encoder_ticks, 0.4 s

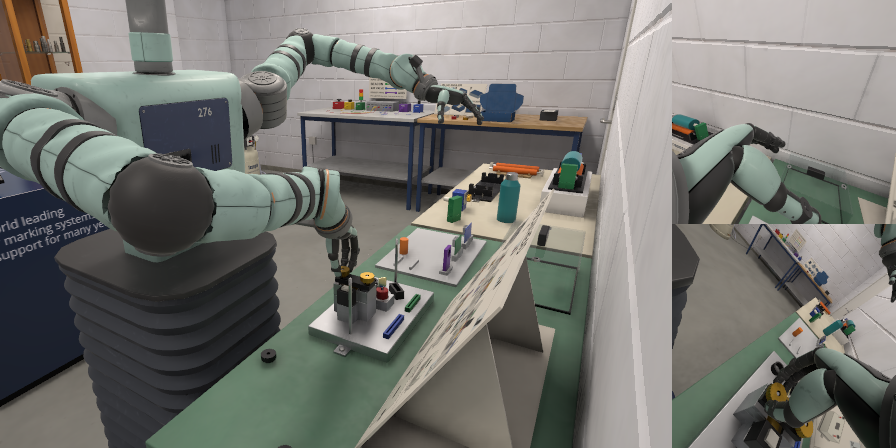R joints 82 26 -86 107 83 -48 24, 319 115 106, 0 0 -100, -2 100 0, 18, tips 13 24 104, 20 54 105, 5 54 105. L joints 75 130 -88 111 -45 22 -158, 408 513 340, 49 -59 -64, -77 -64 0, 81, tips 13 9 104, 18 -86 105, 4 -88 105. Torso joints 315. Base. Camera 682 -500 469, -49 80 -36, 86 52 -2
2981,2343,1066,3265,2993,1501,2318,18,13,24,104,20,54,105,5,54,105,2907,3531,1047,3316,1533,2297,250,81,13,9,104,18,-86,105,4,-88,105,315,0,0,2048

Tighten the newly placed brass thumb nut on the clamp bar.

2941,2293,1082,3367,2740,1148,3081,2,16,49,94,18,40,100,5,40,98,2903,3530,1051,3317,1530,2295,255,81,13,9,103,18,-88,105,4,-87,105,315,0,0,2048
